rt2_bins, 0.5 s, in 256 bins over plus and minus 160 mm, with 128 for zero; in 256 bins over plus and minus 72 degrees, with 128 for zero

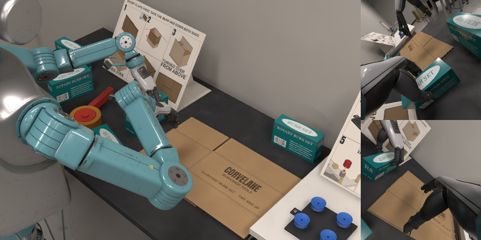R 446 -156 932, 0 0 -100, 100 0 0, 96, tips 15 -12 123, 21 106 124, 4 106 125. L 557 37 869, 0 0 -100, -4 100 0, 53, tips 15 -13 125, 21 -81 126, 4 -81 125. Base. Camera -344 -1090 1984, 53 56 -64, 73 -69 0

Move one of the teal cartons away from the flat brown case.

0 128 128 128 128 128 128 0 128 128 128 128 128 128 128 128 128 128 128 128 128 128 128 178 130 107 122 128 143 125 128 136 125 128 128 128
